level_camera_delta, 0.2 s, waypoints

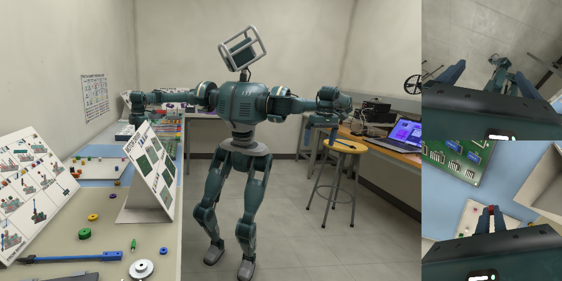R -359 351 1149, -1 100 -1, 72 0 -70, 11. L 478 276 941, -1 100 0, -98 -1 -20, 110. Base. Camera 500, 1 29 96, 100 -5 0

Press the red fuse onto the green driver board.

R524515559501473499489 L500500500 B500500500
